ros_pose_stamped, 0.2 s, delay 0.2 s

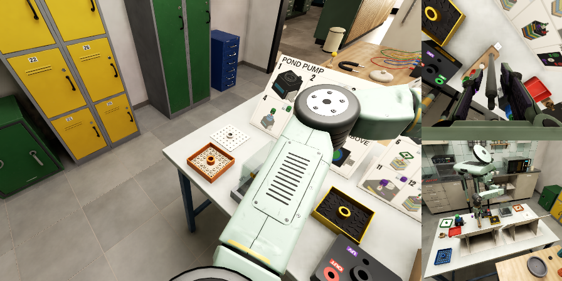R 387 -533 162, -9 0 -100, -3 -100 0, 36. Base. Head 0 44. Camera 238 0 557, 73 0 -69, 0 -100 0
pose: {position: {x: 0.3870, y: -0.5334, z: 0.1622}, orientation: {x: 0.999, y: -0.013, z: -0.047, w: 0.002}}
gripper: {position: 0.0363}
base: {forward: 0.0000, left: 0.0000, turn_left: 0.000}
head: {pan: 0.000, tilt: 0.759}

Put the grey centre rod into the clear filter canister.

pose: {position: {x: 0.3874, y: -0.5338, z: 0.1578}, orientation: {x: 1.000, y: -0.018, z: -0.001, w: -0.002}}
